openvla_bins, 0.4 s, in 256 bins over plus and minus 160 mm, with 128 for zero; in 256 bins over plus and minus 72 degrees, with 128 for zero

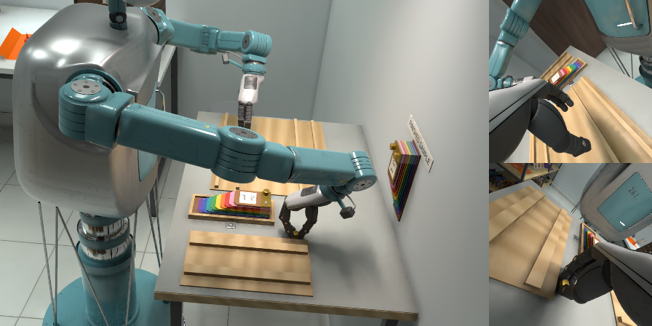R 123 161 1196, -7 83 56, -95 -23 22, 7, tips 14 35 125, 25 57 126, 6 57 125. L -1 -113 1429, -7 83 56, 5 -56 83, 65, tips 15 -7 124, 21 -87 125, 4 -87 125. Base. Camera 808, 7 -82 -56

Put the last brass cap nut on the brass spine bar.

129 99 109 130 104 111 0 128 128 128 128 128 128 128 128 128 128 128 128 128 128 128 173 128 128 128 128 128 128 128 128 128 128 128 128
